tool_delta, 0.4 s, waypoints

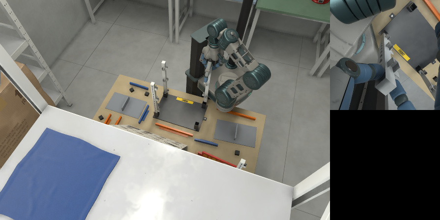R 206 1061 939, -1 100 0, -94 0 35, 13, tips 0 -15 157, 99 0 156, 0 17 157, -109 0 150. Base. Camera 1481, -4 85 53, 100 4 0

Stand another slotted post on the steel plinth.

R498501505501500500487t500520488i500500500m500469479r500500500
